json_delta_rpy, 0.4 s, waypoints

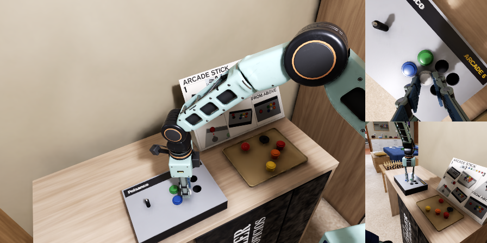R 373 435 81, 0 0 -100, 97 -24 0, 28. Base. Camera -114 461 817, 74 -6 -67, -17 -98 -10

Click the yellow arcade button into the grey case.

{"arm": {"position": {"x": 0.4, "y": -2.4, "z": 11.6}, "rotation": {"roll": 0.0, "pitch": 0.2, "yaw": 0.0}, "grip": 0.28}}
